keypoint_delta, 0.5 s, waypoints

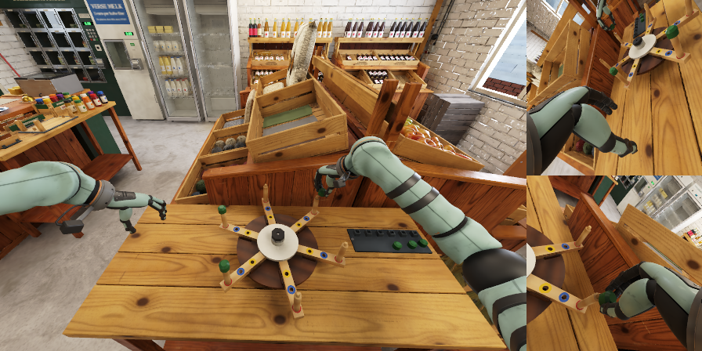R 187 409 453, 0 100 -1, -45 1 90, 17, tips 11 24 105, 19 53 106, 4 54 106. L -298 400 322, 0 100 0, -78 0 -62, 58, tips 13 -3 105, 18 -75 105, 3 -75 105. Base. Head 1 32. Camera 1412, 0 61 79, 100 0 0

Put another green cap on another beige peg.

R369491548490500514509499489t502515496i499490497m500496498 L499500500498501497505500503t500500500i500500500m500500501 B500500500
